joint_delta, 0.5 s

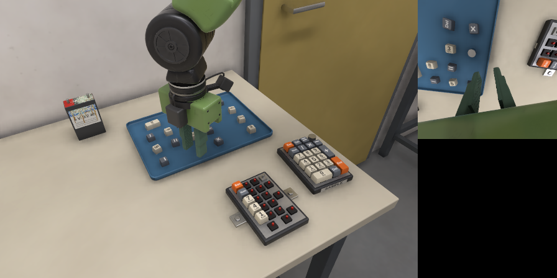R joints -1 36 105 0 39 115, 827 19 43, 0 0 -100, -92 40 0, 26. Torso joints 551. Base. Camera 655 434 452, 24 -72 -65, -96 -28 -5

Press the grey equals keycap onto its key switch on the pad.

R533547415497534751500 B500500500
